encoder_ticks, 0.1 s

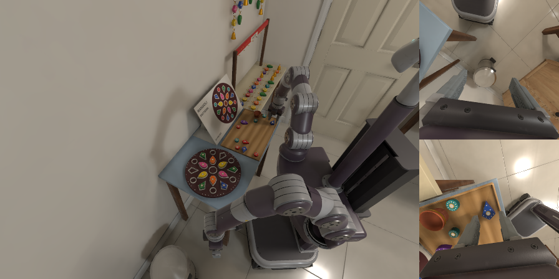R joints 94 27 38 86 1 29 -147, 33 -585 51, 1 0 -100, -79 62 -1, 44. L joints 1 32 8 102 0 38 -1, 466 194 134, 0 0 -100, 0 100 0, 94. Torso joints 653. Base. Camera 455 405 1030, 2 -65 -76, -100 2 -5
3120,2359,2475,3021,2060,2384,377,44,2059,2413,2137,3213,2048,2479,2037,94,653,0,0,2048

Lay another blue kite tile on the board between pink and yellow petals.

3117,2361,2474,3019,2052,2383,386,44,2058,2412,2137,3213,2047,2479,2038,94,653,0,0,2048
